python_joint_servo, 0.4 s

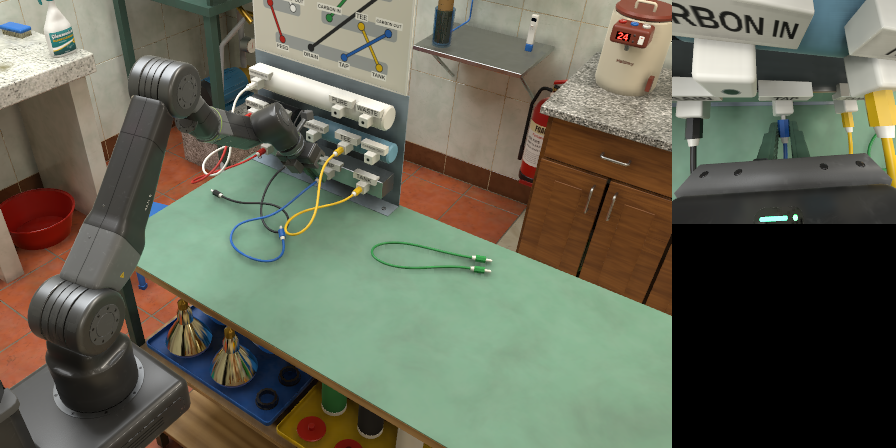R joints -13 55 68 -35 35 33, 789 39 82, 50 -23 -84, 2 -96 28, 15. Torso joints 424. Base. Camera -306 -812 979, 65 47 -60, 60 -80 2
arm.servo_j([-0.230, 0.958, 1.179, -0.618, 0.618, 0.573])
arm.gripper.move(0.015)
torso.move(0.424)
base.move(0.000, 0.000, 0.000)

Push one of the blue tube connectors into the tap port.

arm.servo_j([-0.226, 0.991, 1.120, -0.608, 0.625, 0.559])
arm.gripper.move(0.000)
